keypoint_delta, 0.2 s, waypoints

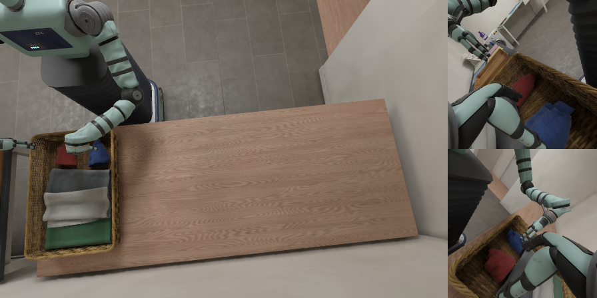R -857 986 207, 4 100 0, 100 -4 8, 81, tips 12 -9 103, 18 86 105, 3 88 105. L -640 1067 210, 11 99 0, 99 -11 7, 81, tips 13 11 103, 18 -88 105, 3 -90 105. Base. Camera 1186, -1 98 20, 100 1 0

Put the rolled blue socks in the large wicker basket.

R500500500t500500500i500501499m500500500 L507476501497503500496500500t500500500i500498500m500500500 B500500500
